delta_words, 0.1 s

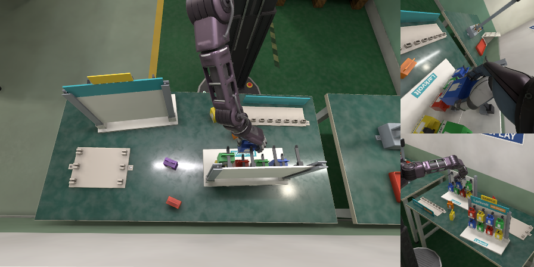R 199 680 213, 1 97 -26, 100 0 2, 49, tips 13 7 105, 18 69 106, 3 69 105, -10 63 102, -23 65 92. Base. Camera 920, 4 94 34, 100 -4 0

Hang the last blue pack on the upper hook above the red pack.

R near 4 tipaway 1 ccw 1 close 15t500507500i500496500m500497499r500500500l500500500 B500500500
